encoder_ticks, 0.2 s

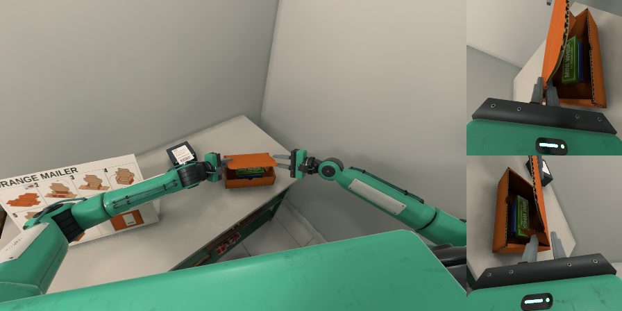R joints 1 63 -21 119 84 -24 -94, 535 -266 142, 62 67 -41, 56 -2 83, 26. L joints 50 32 -78 110 18 -31 -23, 571 -62 129, 53 -75 -40, -57 4 -82, 6. Torso joints 745. Base. Head -9 49. Camera 132 -13 673, 65 -10 -75, -15 -99 0
2057,2767,1806,3405,3000,1778,974,26,2613,2412,1155,3297,2250,1697,1784,6,745,0,0,2048,1949,2601

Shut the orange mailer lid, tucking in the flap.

2006,2860,1862,3471,2971,1789,1083,26,2611,2413,1156,3294,2250,1701,1784,7,744,0,0,2048,1949,2601
